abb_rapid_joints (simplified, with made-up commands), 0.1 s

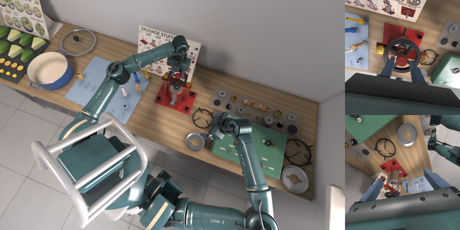R joints 127 56 -111 107 -56 72 -44, 441 -185 326, 10 41 -91, -100 2 -10, 110. L joints 100 12 -83 49 -88 104 -127, 595 115 296, -1 -1 -100, 27 -96 1, 41. Torso joints 445. Base. Camera 137 -178 1081, 29 20 -93, 61 -80 2
T_ROB_R: MoveAbsJ [126.7,56.4,-111.4,106.5,-55.9,72.5,-44.3], v10, fine, tool0;
T_ROB_R: g_MoveTo 110.0;
T_ROB_L: MoveAbsJ [99.7,12.5,-82.6,48.5,-88.1,103.6,-127.4], v10, fine, tool0;
T_ROB_L: g_MoveTo 40.8;
Set_torso [444.9];
Set_base [0.0,0.0,0.0];

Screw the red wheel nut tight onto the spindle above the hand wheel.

T_ROB_L: MoveAbsJ [101.4,11.5,-82.2,46.5,-87.6,105.2,-126.3], v150, fine, tool0;
Set_base [0.0,-0.1,0.0];
